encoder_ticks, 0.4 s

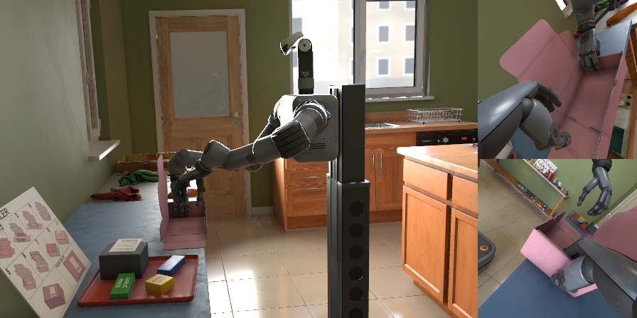R joints 25 27 -18 86 75 -86 -69, 547 -140 825, -1 11 -99, -7 99 11, 7, tips 17 46 122, 26 70 124, 6 69 123, -14 67 120. L joints 45 76 -69 131 34 -42 49, 514 122 938, 11 -2 -99, -80 59 -10, 52, tips 17 -12 123, 27 -80 125, 6 -81 124, -16 -81 121. Torso joints 679. Base. Camera 485 1763 1351, -9 -98 -16, -99 10 -4
2335,2360,1843,3032,2901,1068,1264,7,17,46,122,26,70,124,6,69,123,-14,67,120,2559,2915,1268,3541,2432,1565,2608,52,17,-12,123,27,-80,125,6,-81,124,-16,-81,121,679,0,0,2048

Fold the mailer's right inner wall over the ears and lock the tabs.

2334,2360,1843,3035,2901,1068,1266,26,17,31,123,27,79,124,6,78,124,-16,77,120,2676,3032,1225,3491,2865,1600,2220,52,16,-12,123,26,-80,125,6,-81,124,-16,-81,121,679,0,0,2048
